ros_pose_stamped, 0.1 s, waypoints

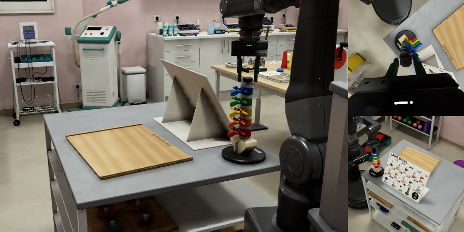R 461 54 273, 0 0 -100, 23 97 0, 40. Base. Camera -787 415 528, 95 -9 -29, -10 -100 0
pose: {position: {x: 0.4610, y: 0.0536, z: 0.2730}, orientation: {x: 0.116, y: 0.993, z: -0.001, w: 0.002}}
gripper: {position: 0.0398}
base: {forward: 0.0000, left: 0.0000, turn_left: 0.000}

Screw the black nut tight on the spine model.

pose: {position: {x: 0.4612, y: 0.0534, z: 0.2727}, orientation: {x: 0.119, y: 0.993, z: -0.001, w: 0.002}}
gripper: {position: 0.0000}
base: {forward: 0.0000, left: 0.0003, turn_left: -0.001}
